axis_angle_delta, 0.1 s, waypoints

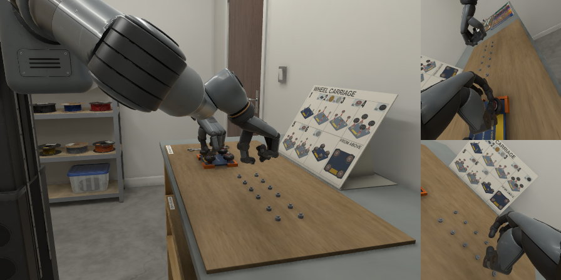R 509 -109 998, 0 0 -100, 98 19 0, 8, tips 17 29 108, 25 64 109, 6 43 75, -13 40 66. L 438 159 949, 1 1 -100, -50 87 0, 1, tips 17 -32 107, 25 -56 109, 6 -45 65, -13 -42 58. Base. Camera 243 -835 1243, 19 95 -23, 98 -19 0

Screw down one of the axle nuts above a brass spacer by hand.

right position: 0.1 0.0 -0.1; rotation: 0.51 0.85 0.12 0.1; gripper: 0.9; thumb: -0.1 -0.1 0.0; index: -0.1 0.0 0.0; middle: 0.0 0.0 0.0; ring: 0.0 0.0 -0.1
left position: 0.2 0.1 -0.2; rotation: 0.00 0.00 -1.00 22.4; gripper: 0.0; thumb: 0.2 -1.0 -0.4; index: -0.1 0.9 -0.5; middle: 0.0 0.0 -0.1; ring: 0.0 0.0 -0.1
base: 0.0 0.0 -0.1
